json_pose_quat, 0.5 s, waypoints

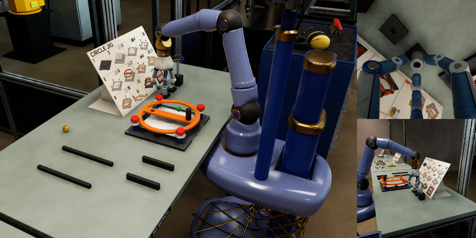R 478 -107 59, 0 1 -100, -35 94 1, 36, tips 0 -26 147, 23 12 146, -23 13 147. Base. Camera -186 1125 747, 37 -77 -53, -90 -43 0
{"arm": {"position": [0.478, -0.107, 0.059], "rotation": [0.001, 0.177, -0.984, -0.003], "gripper": 0.036, "thumb": [0.000, -0.026, 0.147], "index": [0.023, 0.012, 0.146], "middle": [-0.023, 0.013, 0.147]}, "base": [0.000, 0.000, 0.000]}

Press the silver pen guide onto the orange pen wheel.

{"arm": {"position": [0.477, -0.107, 0.042], "rotation": [0.000, 0.177, -0.984, -0.002], "thumb": [0.000, -0.025, 0.147], "index": [0.022, 0.012, 0.146], "middle": [-0.022, 0.013, 0.147]}}
